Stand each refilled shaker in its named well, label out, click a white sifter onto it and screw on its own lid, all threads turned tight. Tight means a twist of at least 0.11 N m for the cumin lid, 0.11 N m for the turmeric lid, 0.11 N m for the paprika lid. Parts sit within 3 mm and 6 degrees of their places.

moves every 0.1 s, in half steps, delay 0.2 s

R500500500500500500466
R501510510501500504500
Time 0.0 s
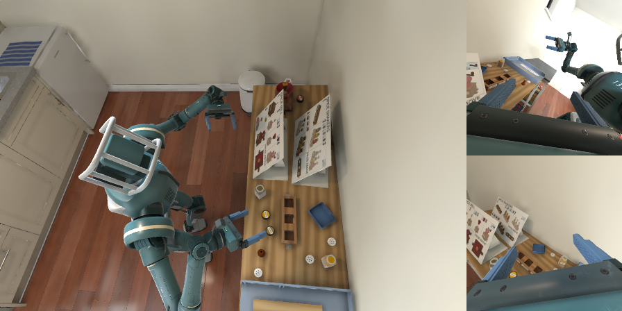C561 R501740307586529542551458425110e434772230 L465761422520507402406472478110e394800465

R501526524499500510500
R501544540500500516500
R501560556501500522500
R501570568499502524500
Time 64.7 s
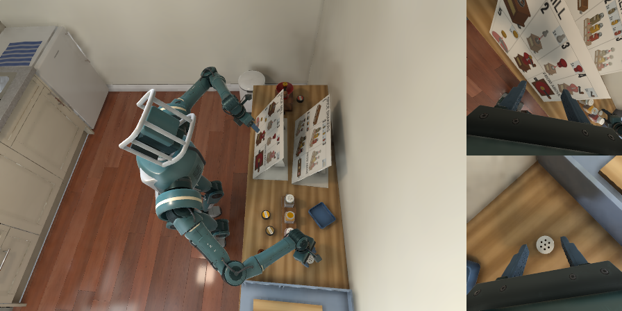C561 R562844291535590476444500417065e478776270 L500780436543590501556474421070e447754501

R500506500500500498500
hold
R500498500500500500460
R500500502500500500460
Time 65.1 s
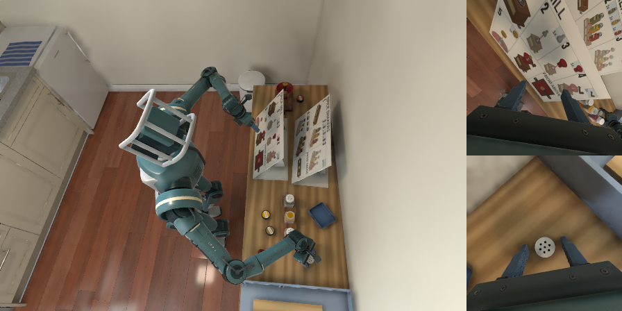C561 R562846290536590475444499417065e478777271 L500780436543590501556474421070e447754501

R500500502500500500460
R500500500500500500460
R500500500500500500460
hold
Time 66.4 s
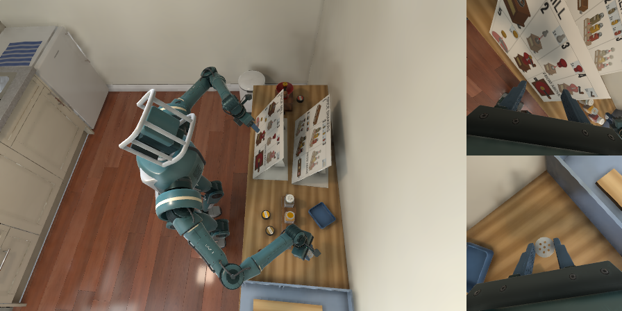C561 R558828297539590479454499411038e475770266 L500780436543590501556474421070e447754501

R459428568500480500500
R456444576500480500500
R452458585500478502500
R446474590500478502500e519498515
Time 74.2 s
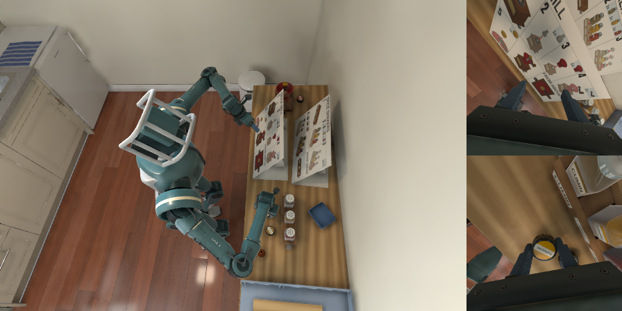C561 R514837345501600500594499466045e484775276 L500780436543590501556474421070e447754501

R534438498500402502500
R536440498498404500500
R538440498498404500500
R542444497500404502500
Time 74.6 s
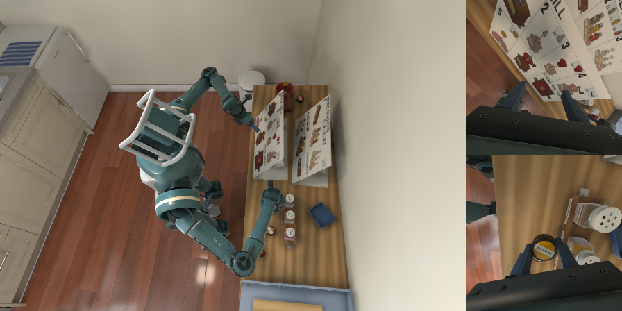C561 R520824344500600500593500536045e486768276 L500780436543590501556474421070e447754501

R550454496500402502500
R558464496498402500500
R564480495498404500500
R568496497500404500500
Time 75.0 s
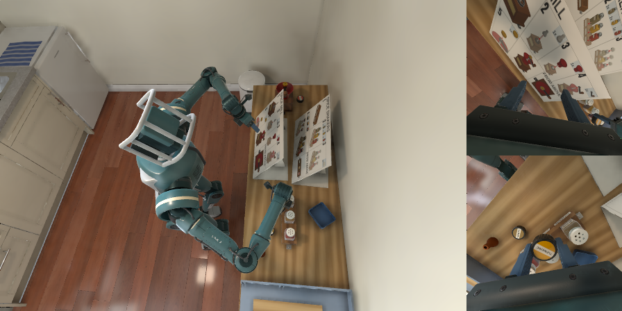C561 R532812343500600500538500593045e491761281 L500780436543590501556474421070e447754501

R566508495500406500500
R560516496498414500500
R542520497498432500500
R522522498500452498500
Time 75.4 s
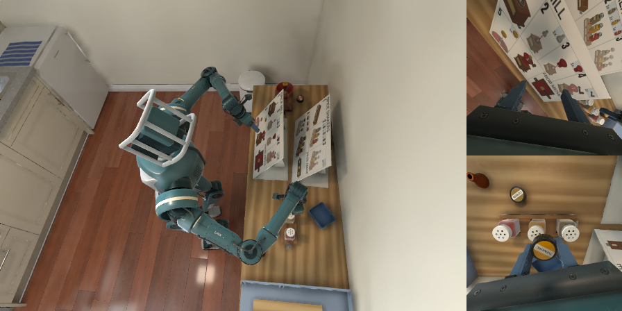C561 R546813343499600500470500595045e495760288 L500780436543590501556474421070e447754501

R508514499500474498500
hold
R500500500
hold
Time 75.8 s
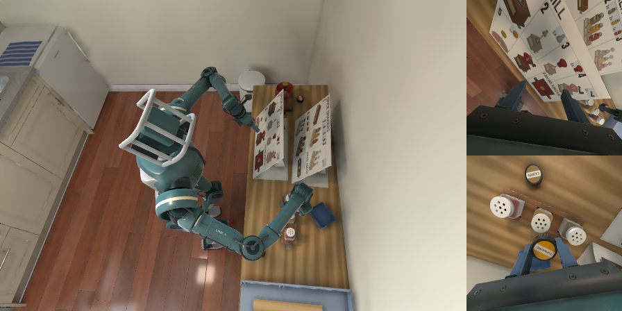C561 R549816342500600500449500586045e496761289 L500780436543590501556474421070e447754501

R498502498
R482502491
R467504483
R460510480502500502500e480494463
R462514482e480498467
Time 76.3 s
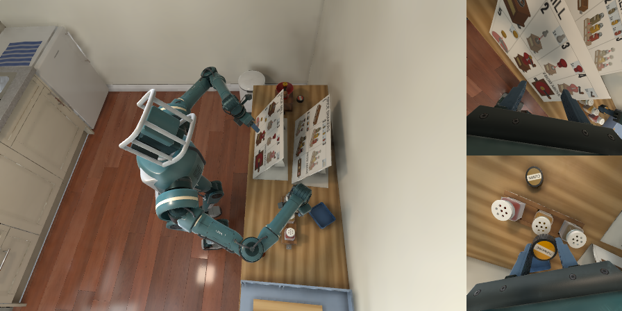C561 R547816341500600500449501586045e495761288 L500781436543590501556474421070e447754501

R478516490
R493518497
R500518500
R500518500
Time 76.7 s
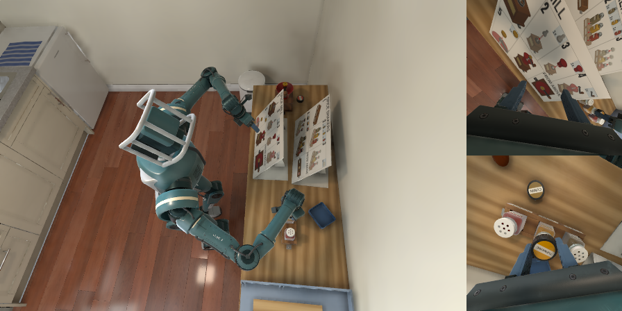C561 R540819338500600501449499586045e491762281 L500780436543590501556474421070e447754501

R500520500
R502516500500504500500
R500510500500526500500
R500506500500552500500
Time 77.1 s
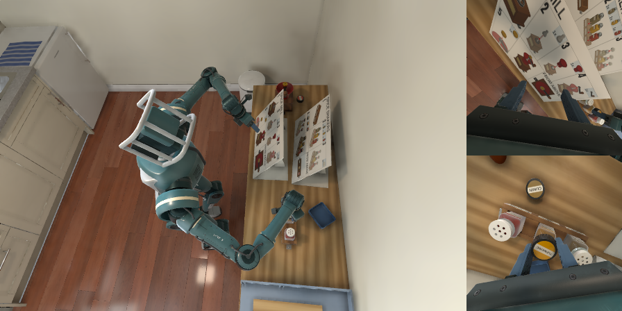C561 R541823338500600500450499586045e491763281 L500780436543590501556474421070e447754501

R500506500500578500500
R500506500500600498500
R500506500500610498500
R500506500500610500500
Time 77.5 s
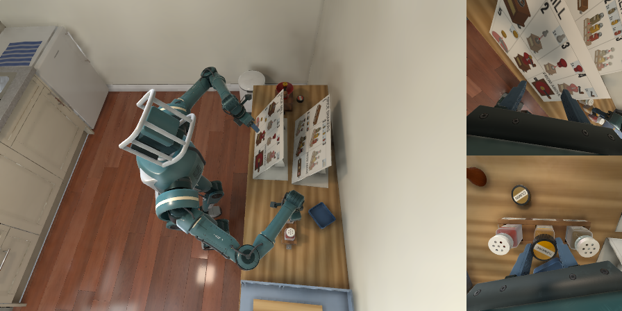C561 R541823338500600501492499600045e491764282 L500780436543590501556474421070e447754501

R500506502500612498500
R500506502500612498500
R502506500502612498500
R502506500502612498500
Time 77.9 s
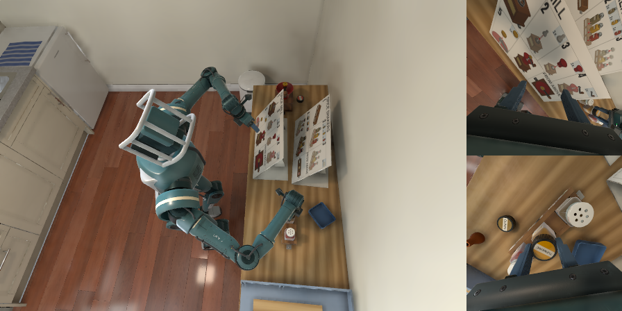C561 R541823338500600500575500566045e491766282 L500780436543590501556474421070e447754501

R502506502500610498500
R502506502500610498500
R502506500500612498500
R502506500502612498500e498502498
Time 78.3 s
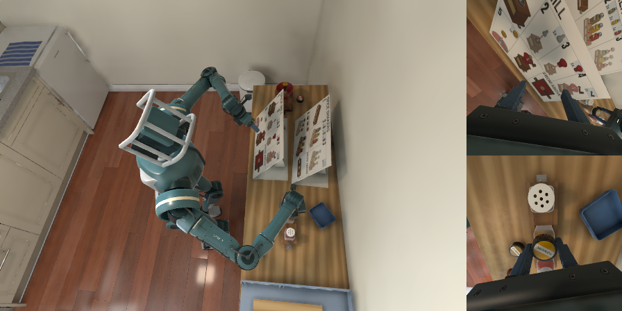C561 R541823338500600500599500489045e491768282 L500780436543590501556474421070e447754501

R502506500499612496500
R502506500499612496500
R502506500500612498500
R502506500500612498500
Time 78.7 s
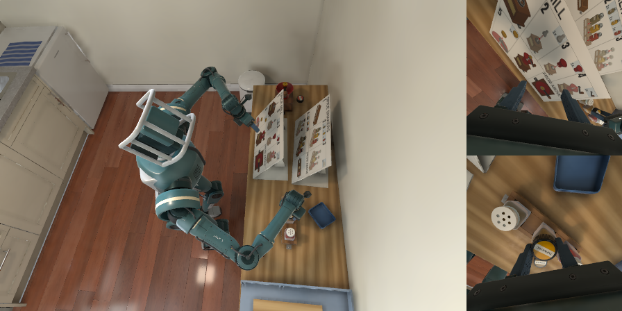C561 R541823338500600500559500419045e490768282 L500780436543590501556474421070e447754501

R502506500499612496500
R502506500499612496500
R502506500500610498500
R502506500500612498500
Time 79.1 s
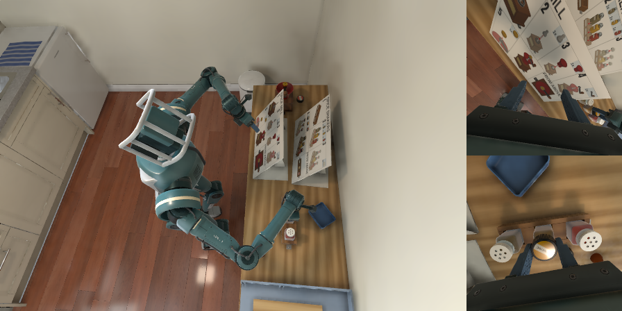C561 R541823338499600500480500402045e490770283 L500780436543590501556474421070e447754501

R500506500499612496500
R500506500500610498500
R500506500500610498500
R500506500498612498500
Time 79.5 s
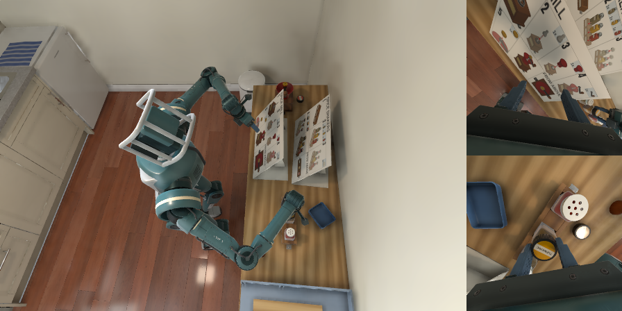C561 R541824338500600500420500440045e490772283 L500780436543590501556474421070e447754501

R500506500498614498500
R500506500500604498500e498506500
R500506500500566498500
R500506500500524500500
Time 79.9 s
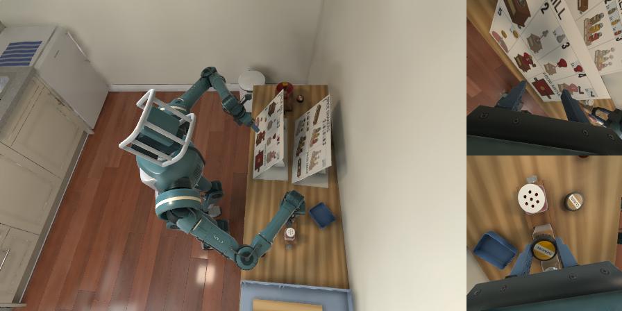C561 R541824338499600500403499526045e489775284 L500780436543590501556474421070e447754501

hold
hold
R500504500500500500513
R500502500500496500500
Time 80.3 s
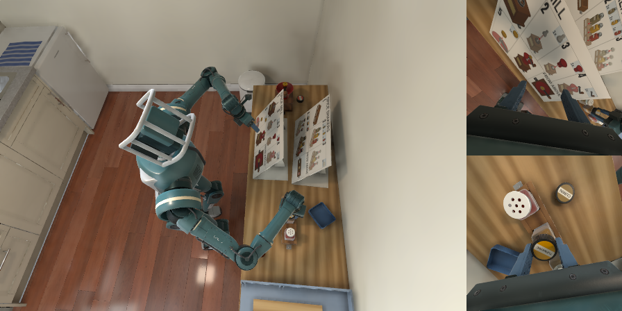C561 R541824338499600500407499536045e489775284 L500780436543590501556474421070e447754501

R502498500498476498500
R502496502498450498500
R500498502500420500500
R500500500500400502500
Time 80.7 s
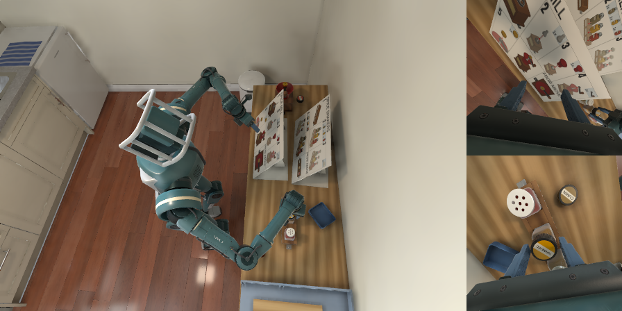C561 R541824338500600499402500517058e489774284 L500780436543590501556474421070e447754501

R500500498500392502500
R500500500500392500500
R500500500500390500500
R500500500498390502500
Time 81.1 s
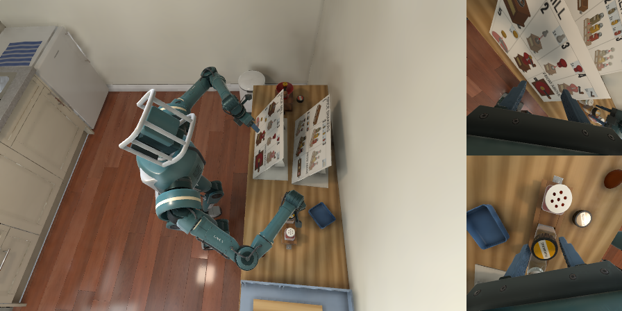C561 R541824338500600500418500443058e490772283 L500780436543590501556474421070e447754501

R500500500498390502500
R500500500500390502500
R500500500500390502500
R500500500500390500500
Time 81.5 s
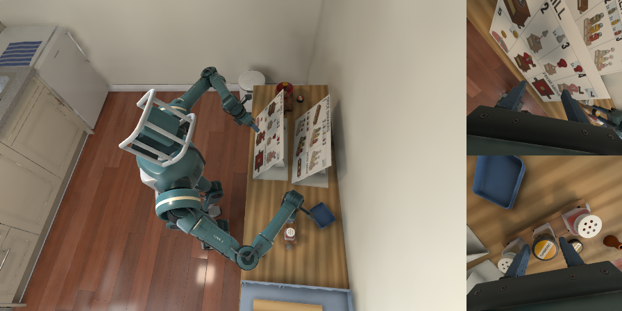C561 R541824338500600500476500403058e490771283 L500780436543590501556474421070e447754501

R500500500500390500500
R500500498500390502500
R500500500500392502500
R500500500500392502500
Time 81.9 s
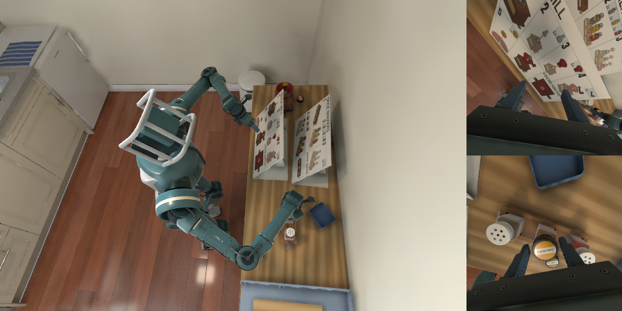C561 R541824338500600500556500417058e490769282 L500780436543590501556474421070e447754501

R500500500498388502500
R500500500498388502500
R500500500500392502500
R500500500500390502500
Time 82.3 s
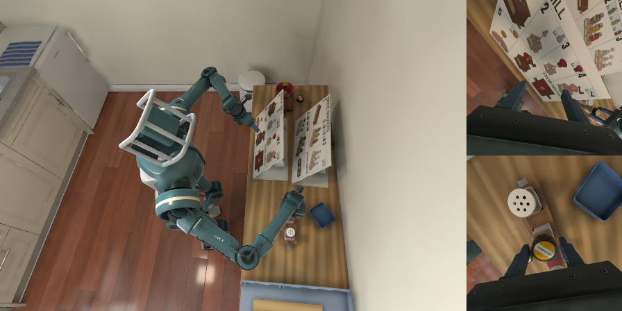C561 R541824338499600500599501484058e491768282 L500780436543590501556474421070e447754501

R500500500500390502500
R500500500500398502483
R500500500500436500500
R500500500500478500500
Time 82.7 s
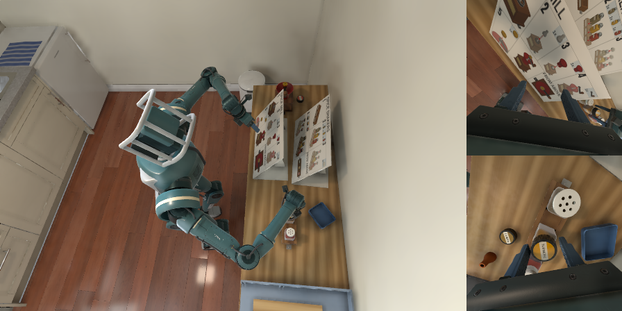C561 R541824338499600500573501569052e491766282 L500780436543590501556474421070e447754501

hold
hold
R500502500500500500494
hold
hold
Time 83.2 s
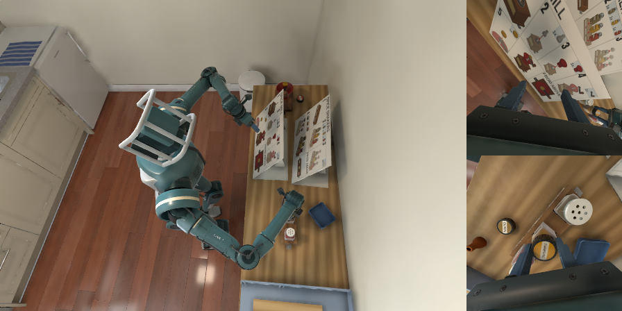C561 R541824338500600500566500576045e491766282 L500780436543590501556474421070e447754501

R500502500500514500500
R500502500500538500500
R500502500500562500500
R500504500500580498500
R500504500500590498500
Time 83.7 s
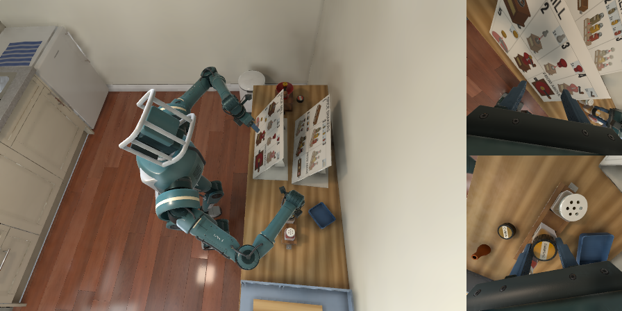C561 R541824338499600500583500556045e491767282 L500780436543590501556474421070e447754501

R500504500500594498500
R502502500500594498500
R500504500500594498500
R502504500500594498500
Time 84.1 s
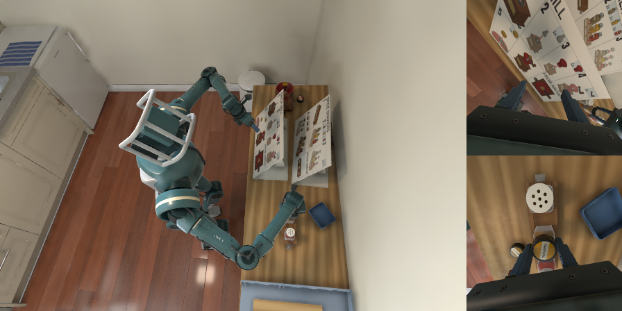C561 R541824338500600500600500499045e491768282 L500780436543590501556474421070e447754501

R502502500500594498500
R502502500500594498500
R500504500498594498500
R500504500498592498500
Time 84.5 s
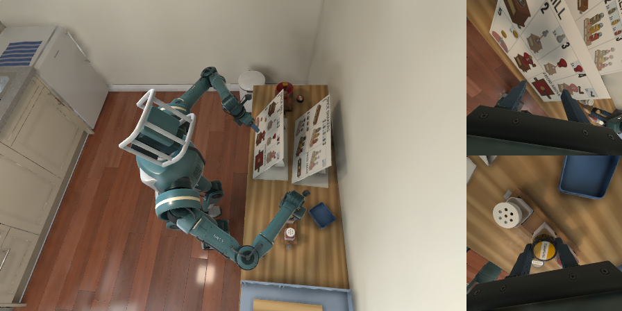C561 R541824338499600500575501434045e490769283 L500780436543590501556474421070e447754501

R500502500500594498500
R500502500500594498500
R500504500500592498500
R500504500498594498500
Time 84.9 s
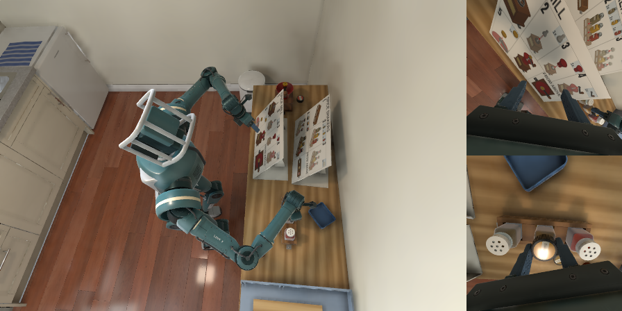C561 R541824338499600500514501401045e490771283 L500780436543590501556474421070e447754501

R500502502498594498500
R500502502500594498500
R500502500500594498500
R500502500500590498500
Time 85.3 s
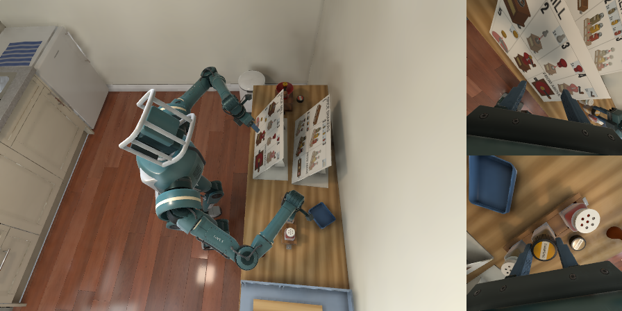C561 R541824338499600500447500415045e490773283 L500780436543590501556474421070e447754501

R500502502500576498500
R500504502500562500500
R502502502500558500500
R500502502500556500500
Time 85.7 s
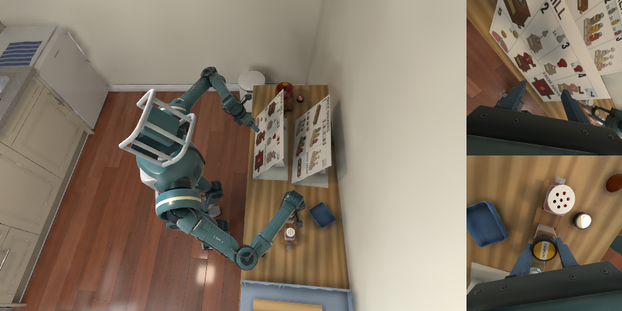C561 R541824338500600500408500462045e489775284 L500780436543590501556474421070e447754501

R500502502500556498500
R500502502500552498500
R502502500500534500500
R502502500
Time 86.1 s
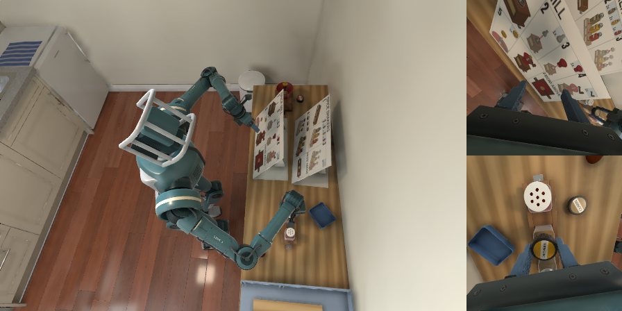C561 R540824338500600500400500501046e489776284 L500780436543590501556474421070e447754501

hold
hold
R500502500500504500515
hold
hold
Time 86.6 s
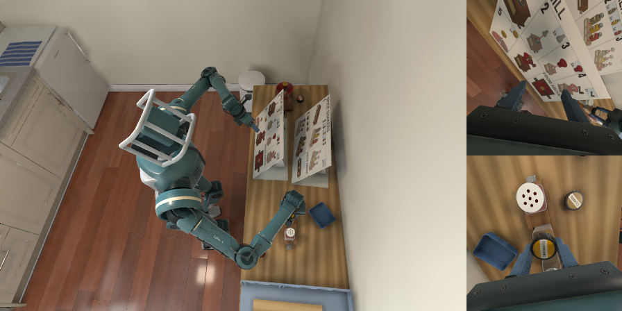C561 R541824338499600500400499509046e489777285 L500780436543590501556474421070e447754501

hold
R500494500
R502478500502500498500
R498460500501496496510
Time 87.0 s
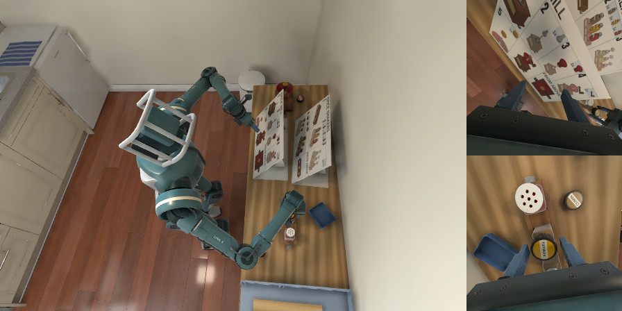C561 R541825338499600500401499511061e489777285 L500780436543590501556474421070e447754501

R477450498500480498500
R452450494500462500500
R427462490500450502500
R416482484498446502500
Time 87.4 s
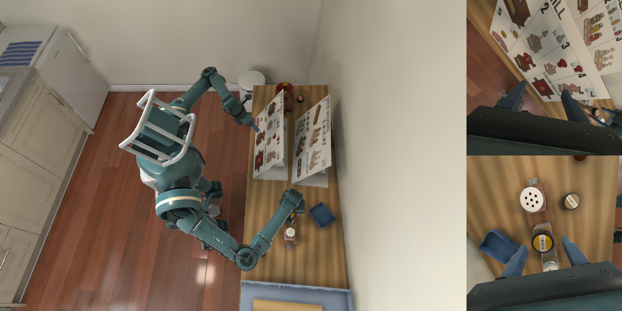C561 R537816338501600500400501500071e488773281 L500780436543590501556474421070e447754501

R420514473499444504500
R433542461501444504500
R458566456501444504500
R479580457500444502500
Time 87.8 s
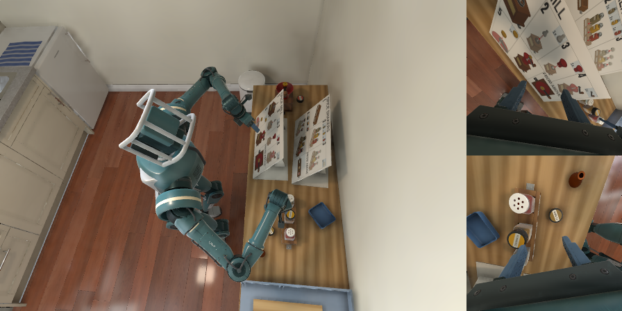C561 R521815333501600500408501461071e478772269 L500780436543590501556474421070e447754501

R492584467500448502500
R496578478500454502500
R498560488500464500500
R499540496500476500500
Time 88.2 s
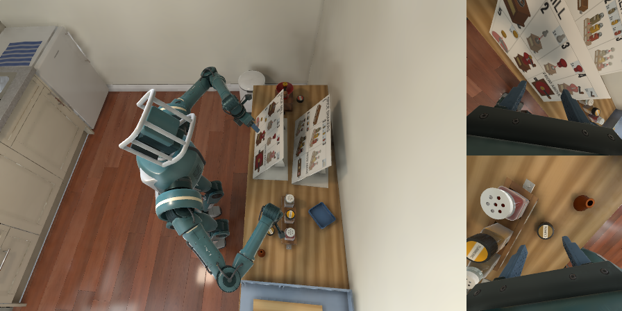C561 R517831325500600500431500428071e472774264 L500780436543590501556474421070e447754501

R500520498500488500500
R500506500
hold
hold
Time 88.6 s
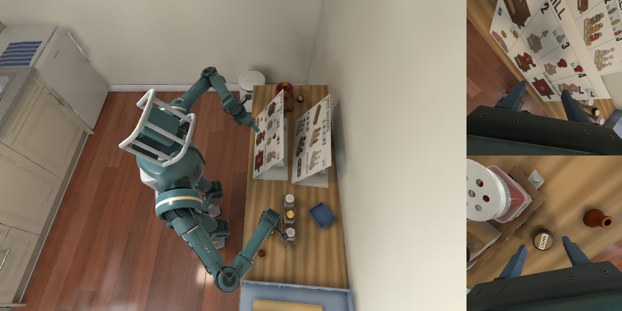C561 R517839324499600500443500418071e471776265 L500780436543590501556474421070e447754501

R500516502
R502530502500498498500
R502536502
R500532502500498500500
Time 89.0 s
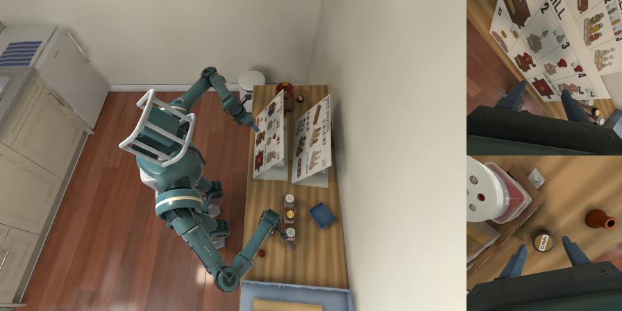C561 R517841324500600500443500418071e471776265 L500780436543590501556474421070e447754501

R500520502500498500500
hold
hold
R500500500500500500460
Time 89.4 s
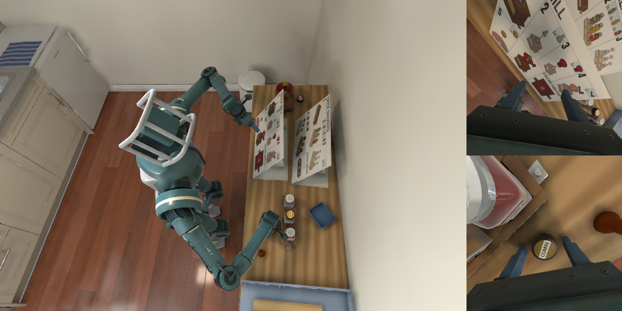C561 R517847324500600500444500417071e471779266 L500780436543590501556474421070e447754501

R500500500500500500460
R500500500500500500460
R500500500500500500460
R500500500500500500460
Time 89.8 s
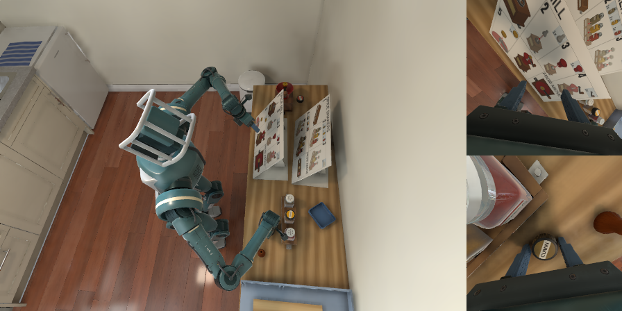C561 R517847324500600500444500417046e471779266 L500780436543590501556474421070e447754501

R500500500500500500490
R500500500500500500490
R500500500500500500490
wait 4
R500480500500496500500
R500460500500484500500
R499452506500454500500
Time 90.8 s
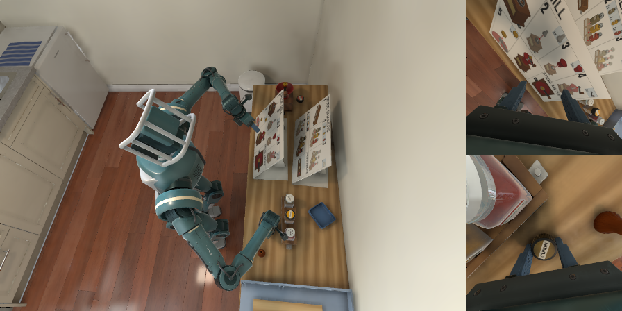C561 R517847324500600500444500417045e471779266 L500780436543590501556474421070e447754501

R498452514500426502500
R497452519500412502500
R498454523500406500500
R498454527500404500500
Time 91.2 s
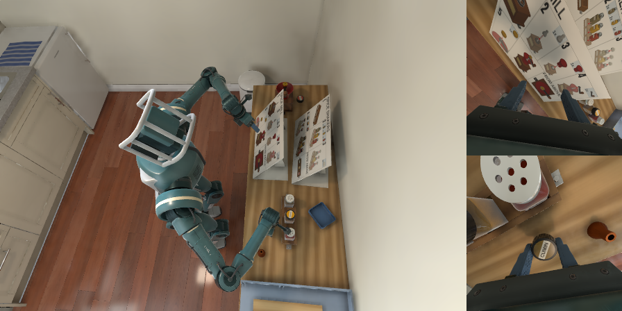C561 R517836326500600500482500402045e473774265 L500780436543590501556474421070e447754501

R498456527498404500500e522484512
R503456528498404502500e527482516
R509458529500406502500e528484520
R514460532500406502500
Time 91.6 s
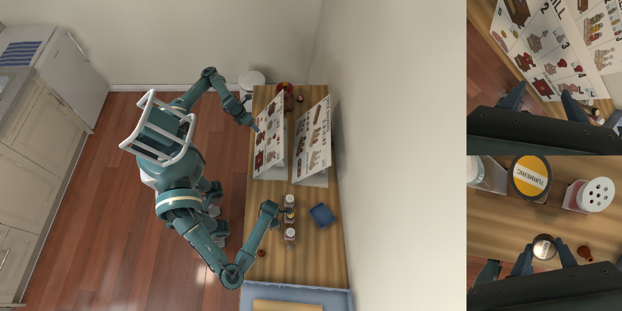C561 R516826332501600500552500414045e478771268 L500781436543590501556474421070e447754501

R520462533500404500500
R526468534500404500500
R530472533498406500500
R534478533498404500500
